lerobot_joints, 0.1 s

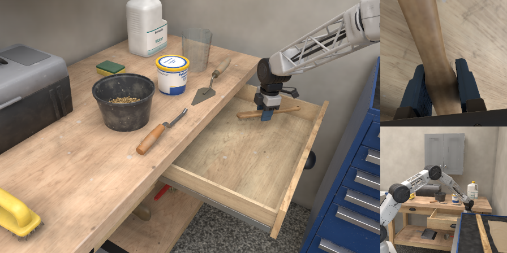R joints -2 37 19 76 0 49 -88, 1030 32 786, 0 0 -100, -100 0 0, 30. Camera 180 591 1437, 77 -24 -60, -26 -96 5
{"j1.pos": -1.8, "j2.pos": 36.5, "j3.pos": 18.8, "j4.pos": 75.6, "j5.pos": 0.1, "j6.pos": 49.1, "j7.pos": -88.3, "grip.pos": 31}

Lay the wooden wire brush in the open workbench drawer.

{"j1.pos": -1.8, "j2.pos": 37.9, "j3.pos": 19.3, "j4.pos": 74.9, "j5.pos": 0.1, "j6.pos": 47.9, "j7.pos": -88.3, "grip.pos": 0}
